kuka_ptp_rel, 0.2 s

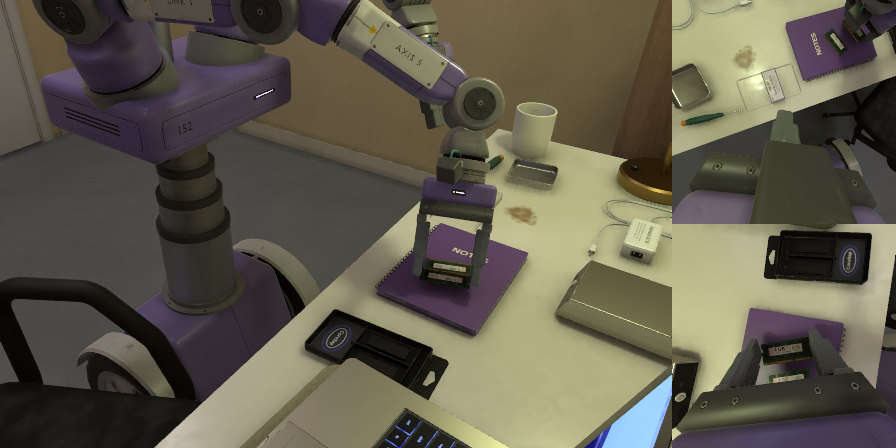R joints -15 85 -12 39 -42 64 -76, 646 -127 46, 16 -47 -87, -94 -33 1, 67. L joints -5 33 -6 120 -30 1 -4, 499 124 144, 44 -24 -86, -48 -88 0, 0. Torso joints 199. Camera 853 -722 512, -46 71 -54, 83 55 1

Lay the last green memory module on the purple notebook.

R: PTP_REL {A1 0.21, A2 1.66, A3 0.07, A4 -1.75, A5 -0.13, A6 -0.17, A7 -0.45}
R: GRIP(64.0)
L: PTP_REL {A1 0.11, A2 0.03, A3 0.09, A4 -0.06, A5 -0.02, A6 0.04, A7 -0.02}
L: GRIP(0.3)
